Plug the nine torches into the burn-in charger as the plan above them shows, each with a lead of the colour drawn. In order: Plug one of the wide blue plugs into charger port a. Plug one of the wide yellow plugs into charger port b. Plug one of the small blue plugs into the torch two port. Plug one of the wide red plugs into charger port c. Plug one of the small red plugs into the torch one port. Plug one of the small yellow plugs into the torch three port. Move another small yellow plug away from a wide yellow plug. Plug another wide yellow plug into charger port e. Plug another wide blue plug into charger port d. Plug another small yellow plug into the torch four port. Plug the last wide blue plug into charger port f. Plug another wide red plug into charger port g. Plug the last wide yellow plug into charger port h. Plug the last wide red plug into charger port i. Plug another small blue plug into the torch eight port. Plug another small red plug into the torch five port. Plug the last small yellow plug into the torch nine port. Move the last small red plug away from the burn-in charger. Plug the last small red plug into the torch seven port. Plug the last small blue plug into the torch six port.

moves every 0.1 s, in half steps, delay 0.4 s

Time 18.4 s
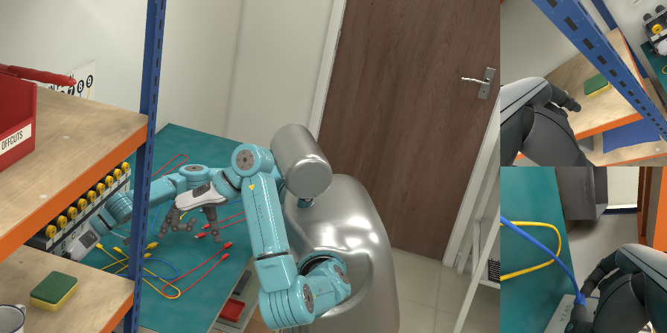C528 R412782617435575516472497404004t518533607i519559608m506545562e495747688 L496699544499600500600501507072t515512623i516395624m506456574e546704504

R497500501503500499500t502517490i503483488
R498502499t501513493i499486491
hold
Rt501515491i503485490
Rt501517490i504483489
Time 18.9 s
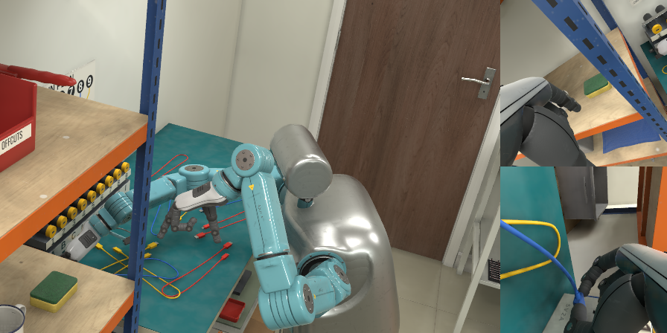C528 R412782618435574517472497404004t518533606i522559608m506545563e495747688 L496699544499600500600501507072t515512623i516395624m506456574e546704504

R497502503t501519489i504481487
R495502502t502520488
R494502504
R491502505
R491502507
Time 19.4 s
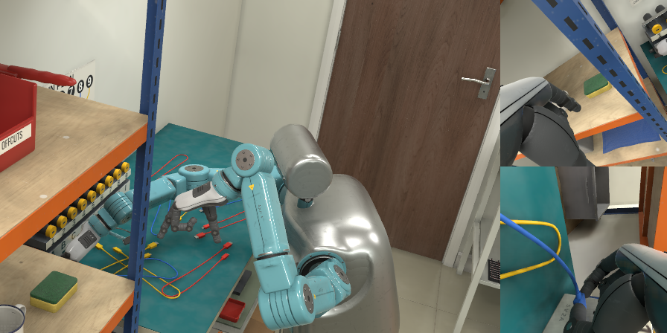C528 R412782617436575517472498404004t519533607i519559608m506545563e494747687 L496699544499600500600501507072t515512623i516395624m506456574e546704504

R491502507
R489502506
hold
R491502507
hold
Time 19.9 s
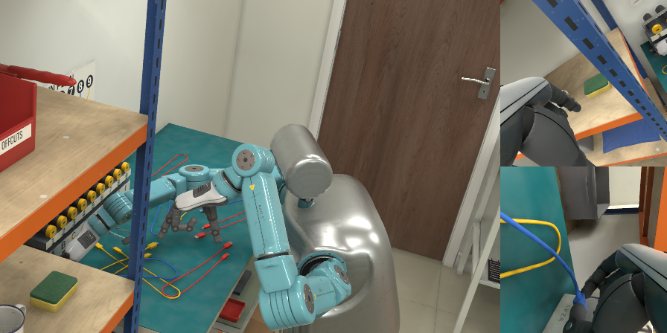C528 R412782617436575517472498404004t519533607i518559608m506545563e494747687 L496699544499600500600501507072t515512623i516395624m506456574e546704504

hold
R488502508508498497500
R487502510515496495500
R487502510512496496500
hold
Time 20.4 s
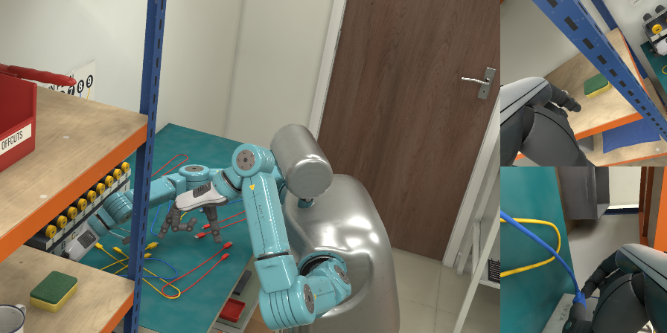C528 R412782617436575517472498404004t520533607i518559608m506545563e494747687 L496699544499600500600501507072t515512623i516395624m506456574e546704504

Rt499520489i504480487
R490504509500502500500
hold
hold
R489506511504500501500
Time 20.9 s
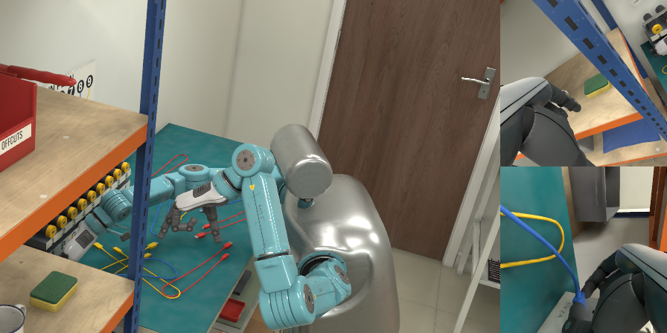C528 R411782618437575520475505403004t520533606i518559608m506545563e494745684 L496699544499600500600501507072t515512623i516395624m506456574e546704504

R487506512
R487506510502500501500
hold
hold
R492504510
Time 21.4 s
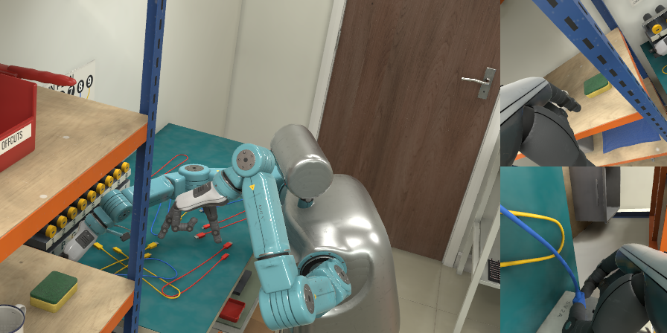C528 R411782618436574521475506403004t520533606i519559608m506545563e494745684 L496699544499600500600501507072t515512623i516395624m506456574e546704504

hold
R492504510502502501500
R489504511501504503500
hold
hold
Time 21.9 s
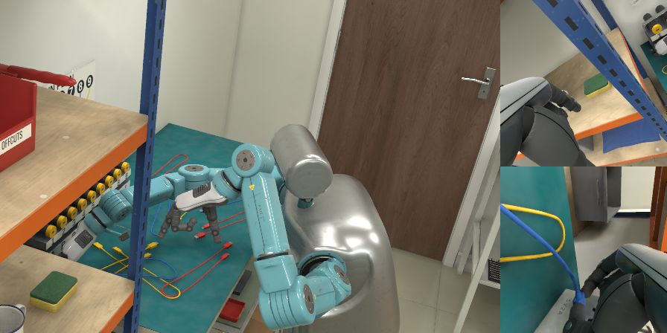C528 R410782618436574521476506403004t519533607i519559608m506545563e494745683 L496699544499600500600501507072t515512623i516395624m506456574e546704504

R489504511502504501500
R487504512
hold
hold
R496506511
